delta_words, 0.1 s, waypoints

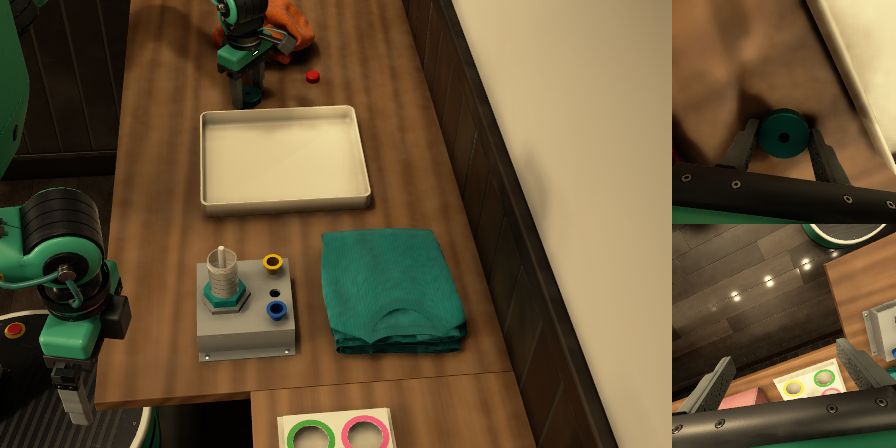R -236 810 559, 0 100 0, 11 0 99, 110. L -139 1063 1381, 0 100 0, -58 0 -82, 53. Base. Camera 1077, 2 72 70, 100 -3 0

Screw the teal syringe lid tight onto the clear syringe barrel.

R right 0 L up 1 tipaway 0 close 6 B500500500
